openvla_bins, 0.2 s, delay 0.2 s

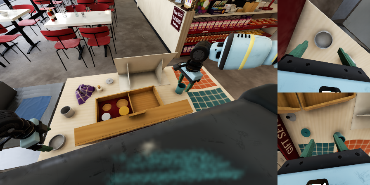R 261 -42 591, -1 63 78, -31 -74 60, 63. L -452 231 506, -1 61 79, -54 -67 51, 100. Base. Head -17 52. Camera 622, 0 -62 -78

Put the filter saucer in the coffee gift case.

128 128 128 128 128 128 147 128 135 138 128 128 128 232 128 128 128 128 128
